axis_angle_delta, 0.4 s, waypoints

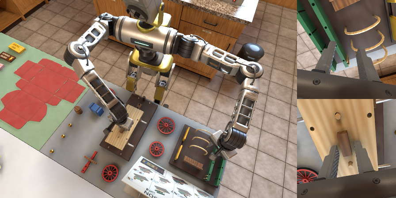R 468 30 108, 0 0 -100, -11 -99 0, 28. L 432 490 156, -1 0 -100, -68 -73 1, 38. Base. Camera 697 235 953, -45 -14 -88, -34 94 2

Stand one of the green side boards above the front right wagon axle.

right position: -0.3 -3.3 3.6; rotation: 0.00 -0.01 1.00 9.0
left position: 1.0 7.7 -6.0; rotation: 0.01 -0.01 1.00 27.4
base: 0.0 0.0 0.0
